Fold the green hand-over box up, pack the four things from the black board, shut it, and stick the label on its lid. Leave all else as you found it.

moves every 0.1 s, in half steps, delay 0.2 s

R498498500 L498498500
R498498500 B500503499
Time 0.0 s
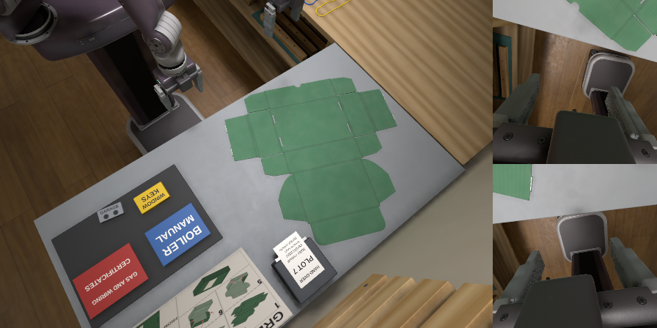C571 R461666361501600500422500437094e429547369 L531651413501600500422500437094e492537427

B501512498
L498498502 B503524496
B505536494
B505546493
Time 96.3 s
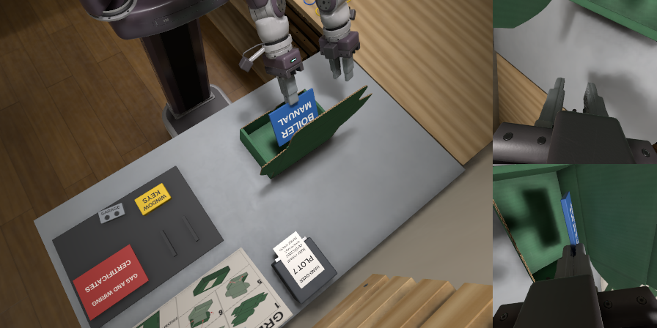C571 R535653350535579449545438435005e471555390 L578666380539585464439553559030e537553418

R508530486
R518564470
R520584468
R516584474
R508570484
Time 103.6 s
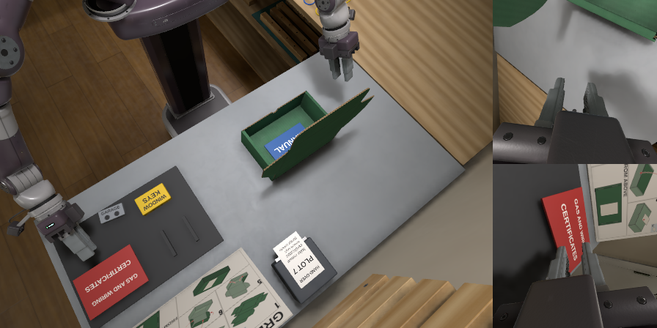C571 R408678255546558433533419452022e395590335 L578666379539585464439553559030e537553418

R508556482
R506546488
R502534496
R502524500
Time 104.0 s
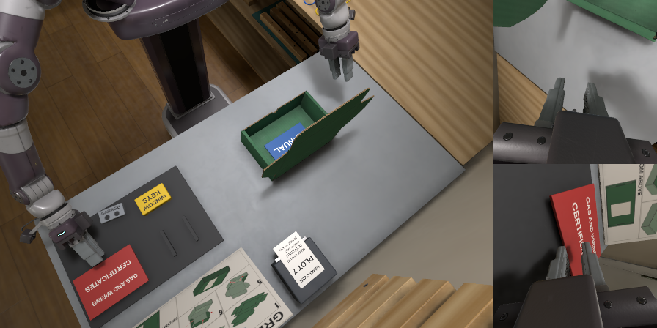C571 R409689251546559434533419451022e396601332 L578666379539585464439553559030e537553418

R502512502
R502506502
hold
hold
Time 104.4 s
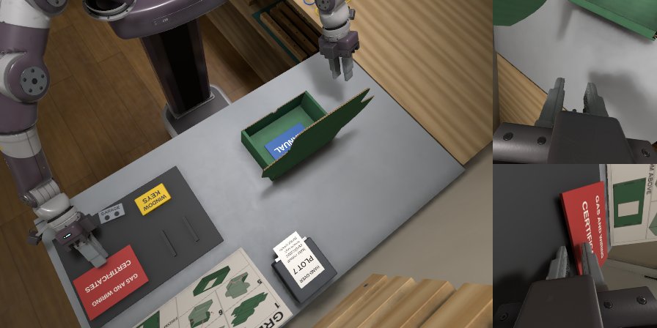C571 R409691251546558433533418452021e396605332 L578666380539585464439553559030e537553418

R502502500
R502498498
R506498494
R510498488
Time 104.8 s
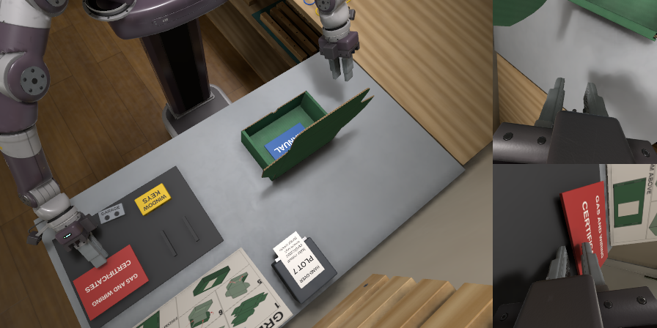C571 R409691251546558433533419452021e396605332 L578666379539585464439553559030e537553418

R512498486
R512498488
R508492492
R504486496
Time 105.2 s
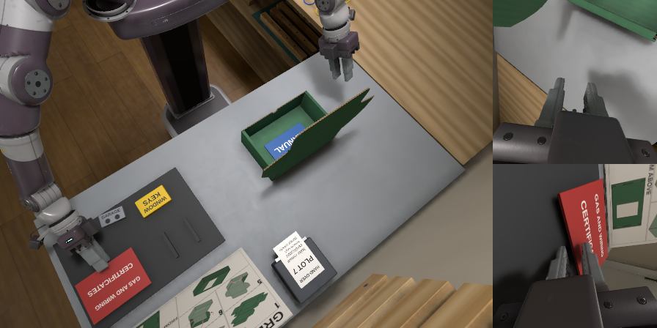C571 R411691248546558433533419452022e397606331 L578666379539585464439553559030e537553418

R502476498
R502472498500500500479
R502480500
hold
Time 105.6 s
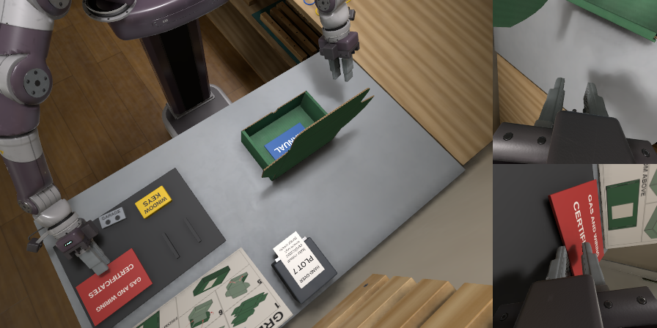C571 R412687247546559433533419451001e398603331 L578666379539585464439553559030e537553418

hold
R502494502
R502478500
R504464496
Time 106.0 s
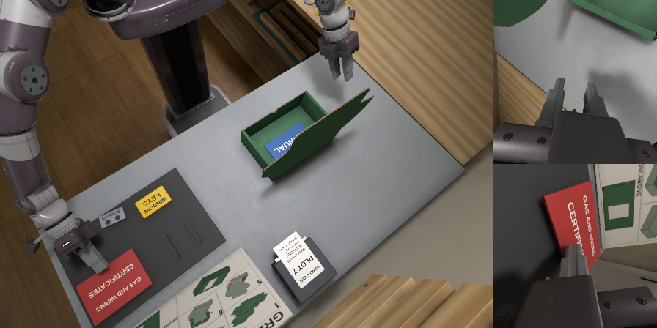C571 R412686247546559433533419451000e398602331 L578666379539585464439553559030e537553418

R506460492
R510466492
R510472490
R508472494
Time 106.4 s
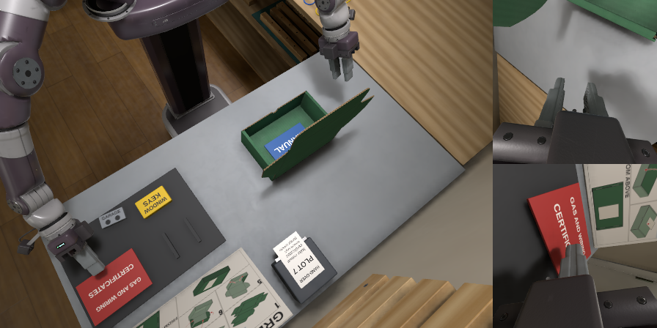C571 R413680245546558433533419451000e399597330 L578666379539585464439553559030e537553418

R506458520502504502500
R510444550502508502500
R536448572506516502500
R563462584510524504500
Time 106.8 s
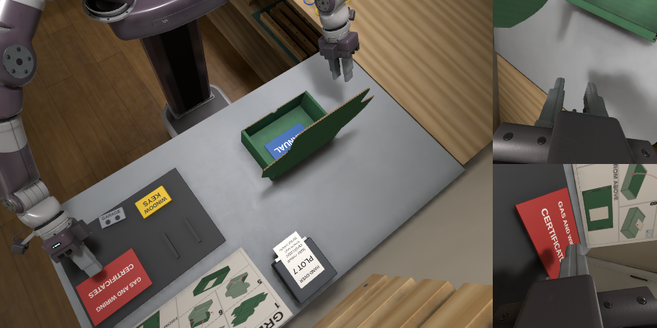C571 R415671248543559432532420450000e401585333 L578666379539585464439553559030e537553418

R577472590512528506500
R577476590514528506500
R567478580512528506500
R558480570508526508500e566472572 Le502500500
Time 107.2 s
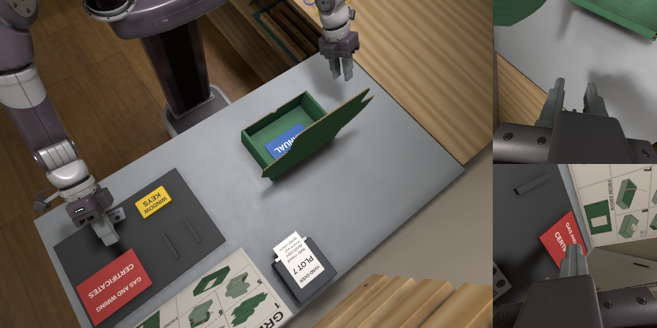C571 R430664266527566430523425438000e416568344 L578666379539585464439553559030e537553418

R558482568510522510500
R570478576520506506500
R579472581528492502500
R572474568528484504500
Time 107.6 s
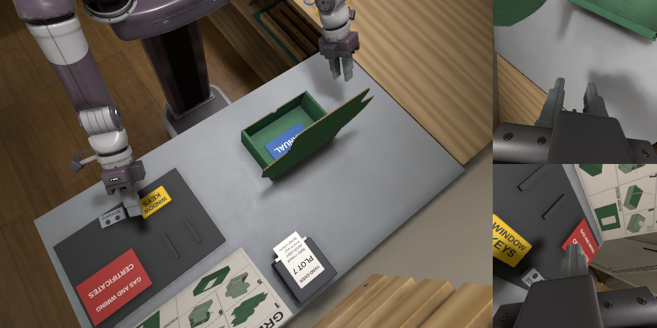C571 R443660282513573433518432429000e428561359 L578666379539585464439553559030e537553418

R560478554528482506500
R554480548526482508500e524458502 Le498500500
R568474558530478510500
R586466575536474512500
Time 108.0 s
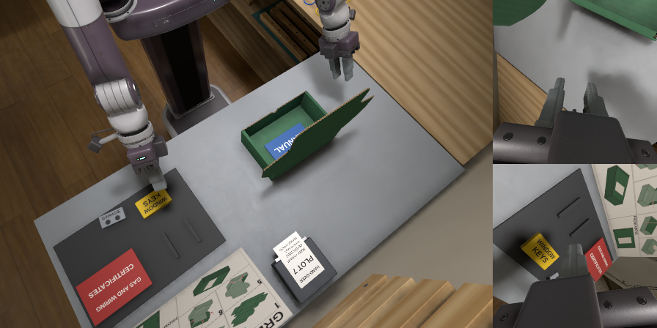C571 R456655294517585450529447420000e432551364 L578666379539585464439553559030e537553418

R593464585540472516500
R593466587542472518500
R595476581526478512500
R600488573502488498500
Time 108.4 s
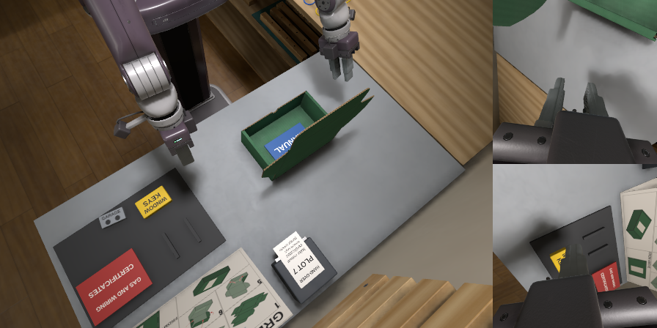C571 R474648311512597477550474417000e441545367 L578666380539585464439553559030e537553418

R602498569486496488500
R604504569482498484500
R606506567480498484500e542512540
R608508567478498484500e538526544 Le502500500
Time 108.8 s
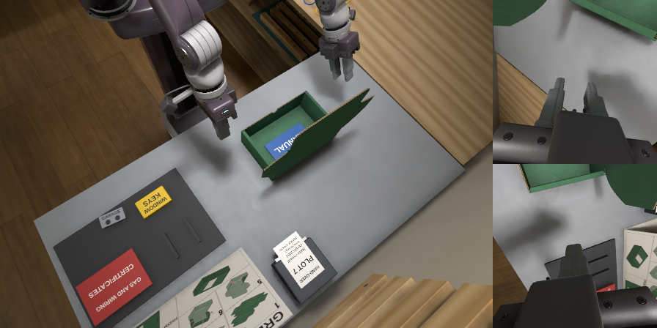C571 R496647325517595473553468422000e449544375 L578666380539585464439553559030e537553418

R608510567478498484500
R606510567478498482500
R606506567478498482500
R604508567478498482500
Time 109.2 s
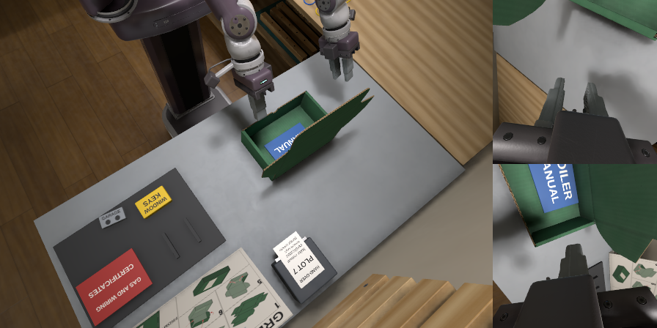C571 R519649339527587458549450429000e456553386 L578666379539585464439553559030e537553418

R578506550484498486500
R536502526
hold
hold
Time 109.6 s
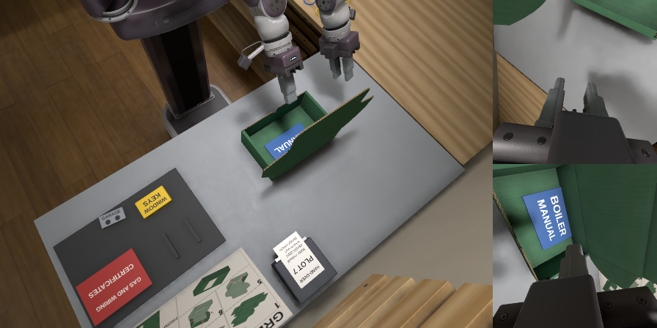C571 R535651350534579449545439435000e462563392 L578666380539585464439553559030e537553418

hold
hold
hold
R498496500
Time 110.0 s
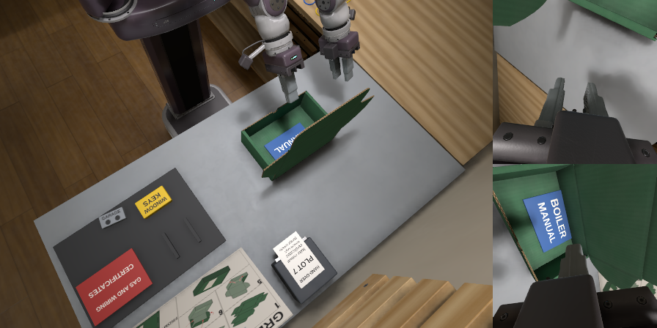C571 R535651350535579449545438435000e461563392 L578666379539585464439553559030e537553418

hold
R496498500
hold
hold
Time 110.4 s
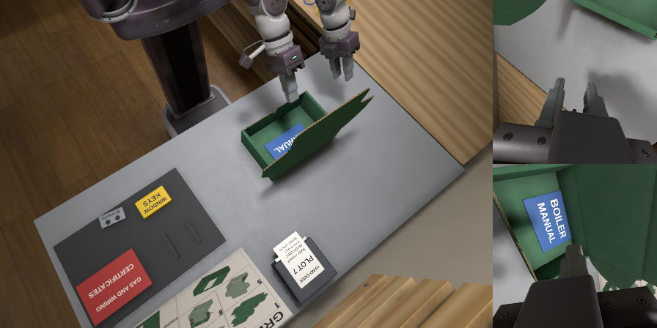C571 R535650350535579449545438435000e461562392 L578666380539585464439553559030e537553418

R454506472506498504514
R412516443514498510520
R392520431518498512500
R392520431518498514500
R394520433518496514500
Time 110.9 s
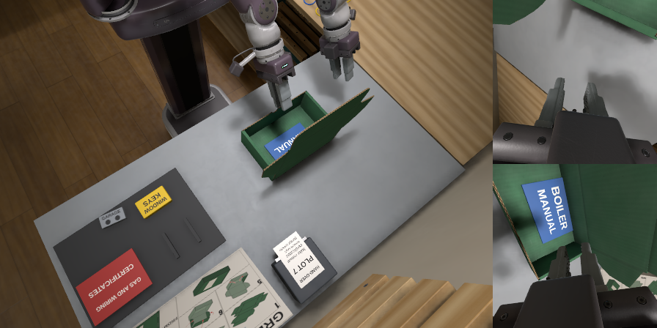C571 R523653342532583455548445432020e456557386 L578666380539585464439553559030e537553418

R400518437516496512500
R426512456512498508500
R454508474508500506500
R468504482504500504500
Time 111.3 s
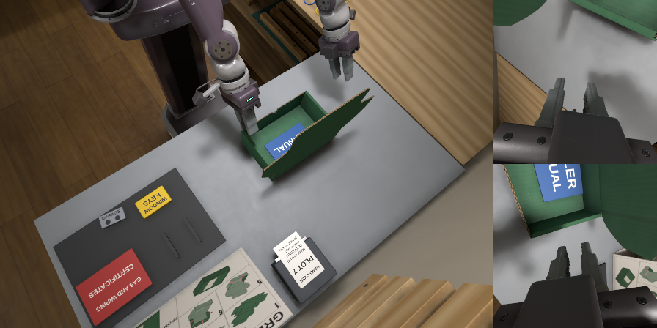C571 R502657328526591467555458428020e455549373 L578666379539585464439553559030e537553418

R472504484504500504500
R472502484506500504500
R472504484506500502500
R474504482504498502500
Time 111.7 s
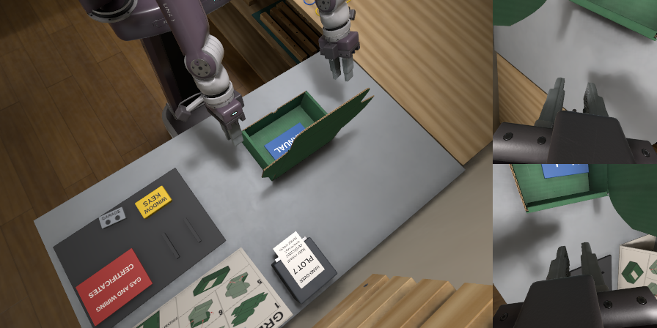C571 R496658323523593471556463426020e456546366 L578666380539585464439553559030e537553418

R468506480502500502500
R452508470496506498500e484502468
R436510460490512496500
R422514448484516494500
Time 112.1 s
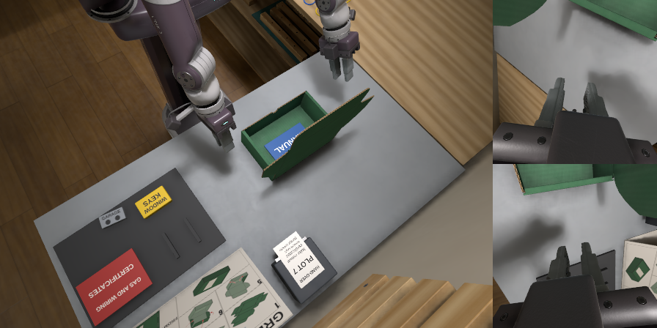C571 R489660319522594473556465425020e455544358 L578666379539585464439553559030e537553418

R408518437474522488500
R398520431464528482500
R394520429458532482500
R394520429460530484500
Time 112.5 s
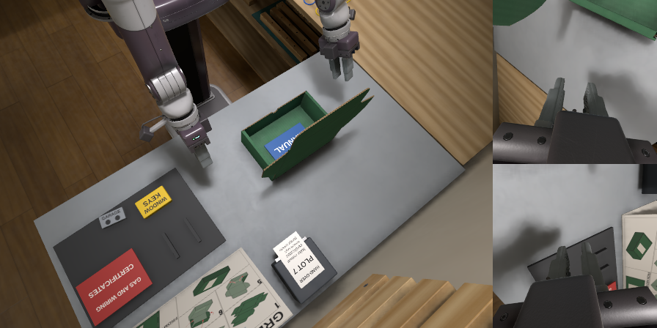C571 R472664307524587457543450424020e446549350 L578666379539585464439553559030e537553418

R400518427468518486500
R406518425478504490500
R408518421484492492500
R410516421490484494500
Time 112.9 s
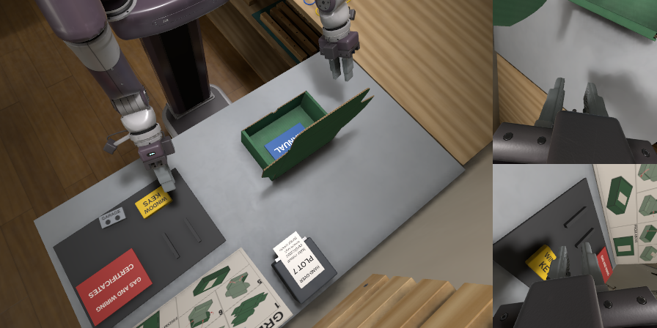C571 R450668291525570433524429434020e431561338 L578666379539585464439553559030e537553418

R410516421492482496500
R411516419492480496500
R413514419492480496500
R412514421492482496500
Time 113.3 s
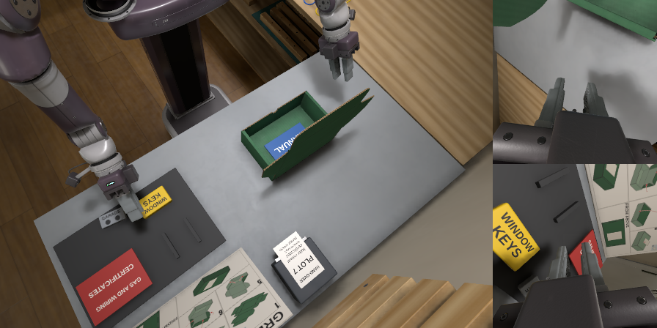C571 R431673273535564432528423442020e410571332 L578666379539585464439553559030e537553418

R410516421492482498500
R420514431492484498500
R452506464
R484498492498498500500
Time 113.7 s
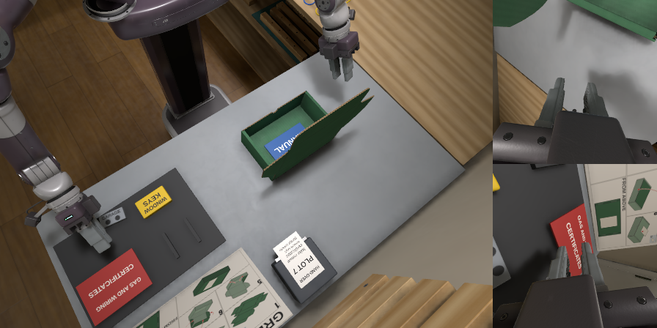C571 R413676255546559434534420451020e395586329 L578666379539585464439553559030e537553418

hold
hold
hold
hold
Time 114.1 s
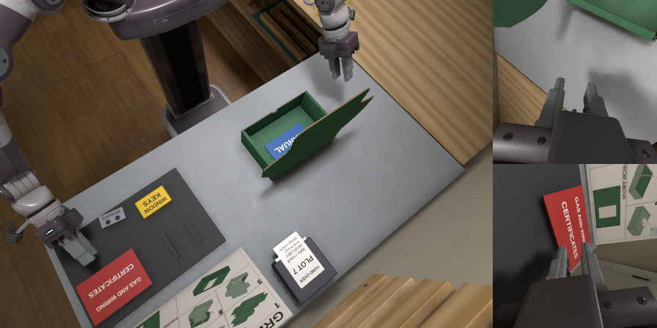C571 R409677253548558435534419453020e393587329 L578666379539585464439553559030e537553418

R502498502
hold
R502496502
hold
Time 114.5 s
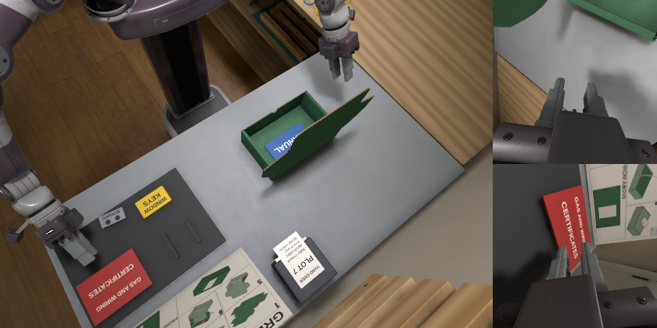C571 R409677253548558435534419453020e394587329 L578666379539585464439553559030e537553418

hold
R506528492506500506503
R512556484512500510500
R514558486510500508500
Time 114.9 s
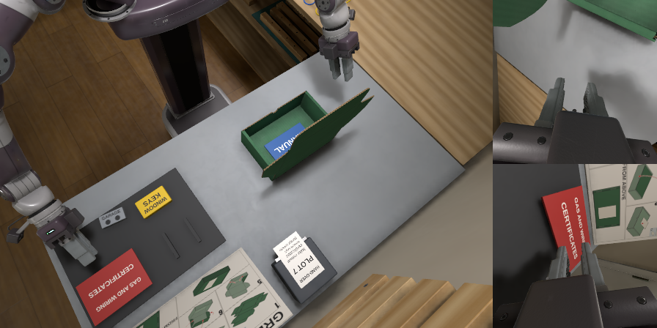C571 R409679252547560436536420451023e394589328 L578666379539585464439553559030e537553418

R508544492506500506500
R504534498
R502524502
R500512502
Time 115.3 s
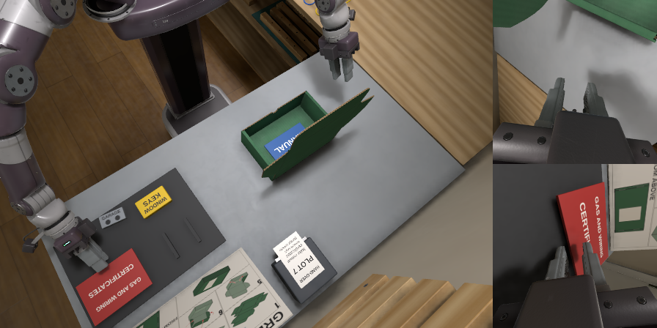C571 R411690249545566439539425447023e397599327 L578666379539585464439553559030e537553418

hold
R500504502
hold
R500502502
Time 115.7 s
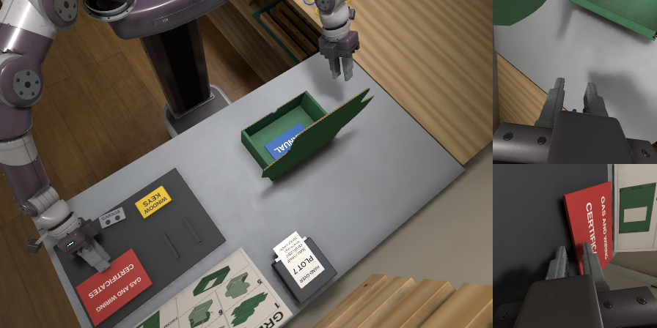C571 R412691249545566439539424448023e397600327 L578666379539585464439553559030e537553418

R500498502
R500494502
hold
R502494500
R508494494
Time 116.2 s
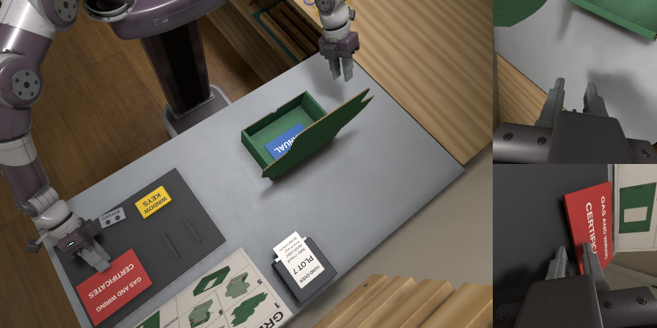C571 R411691249545566439539425447023e397599327 L578666379539585464439553559030e537553418

R512496486
R514498482
R514498484
R510490488
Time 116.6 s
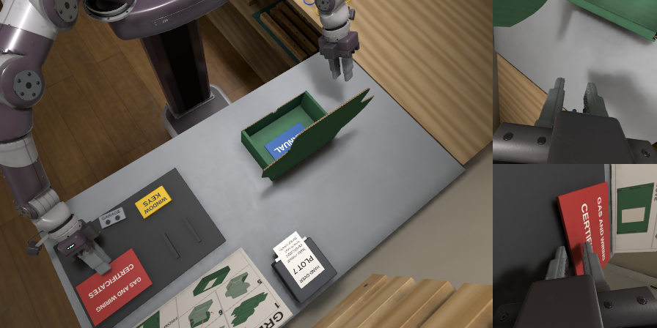C571 R413691246545566439539425447023e399601326 L578666379539585464439553559030e537553418

R506486496
R504476498
R504474500
R502482502
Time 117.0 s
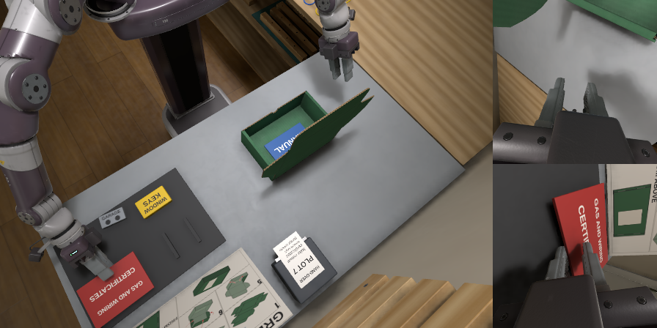C571 R415689244544566439539425447023e400600326 L578666379539585464439553559030e537553418

R502492502
R500496502
R500496502500500500477
hold
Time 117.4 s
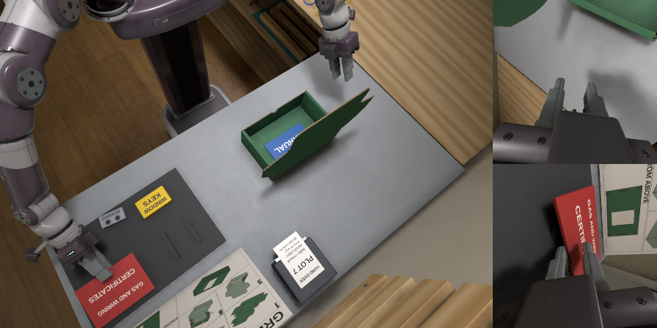C571 R415686244544566439539425447023e400598326 L578666379539585464439553559030e537553418

hold
hold
R500496502
R502480500
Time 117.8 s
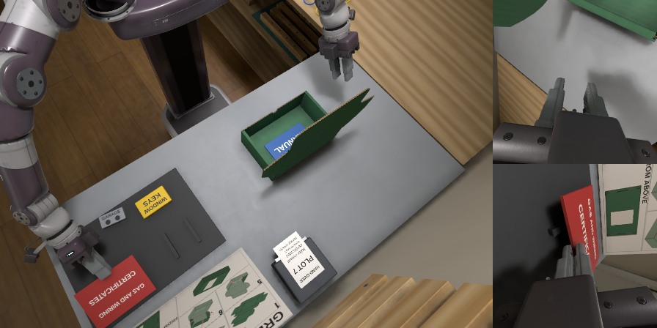C571 R415686243545566439539425447006e400598326 L578666379539585464439553559030e537553418

R506464496
R508460494
R510466492
R510470490
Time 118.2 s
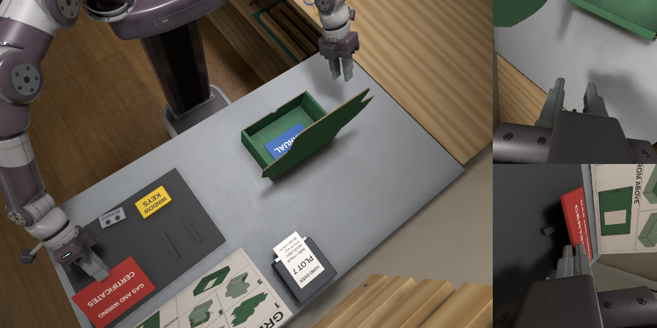C571 R416681242544566439539425447005e401594325 L578666379539585464439553559030e537553418

R510474490
R506482494
hold
hold
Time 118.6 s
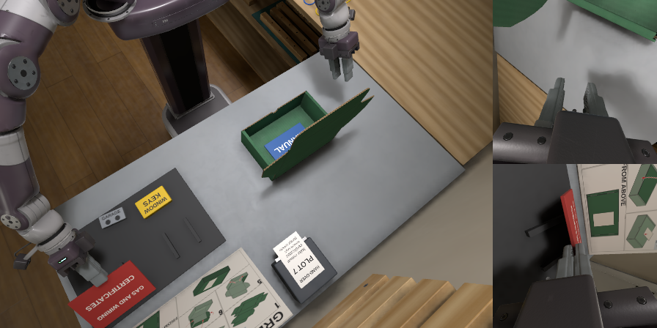C571 R418676240544566439539425447004e402591325 L578666379539585464439553559030e537553418

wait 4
R500496504
hold
hold
hold
